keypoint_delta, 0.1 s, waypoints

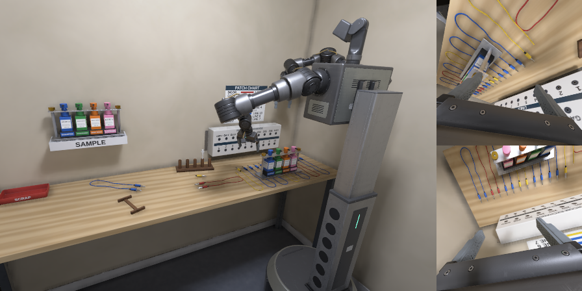R 481 267 1701, 0 100 0, -91 0 -42, 110. L 216 479 1371, 23 89 39, -85 -1 53, 110. Base. Camera 1477, 2 33 94, 100 -5 0

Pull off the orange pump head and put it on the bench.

R500500500501501500501500500 L576500558564467541473519461 B500500500
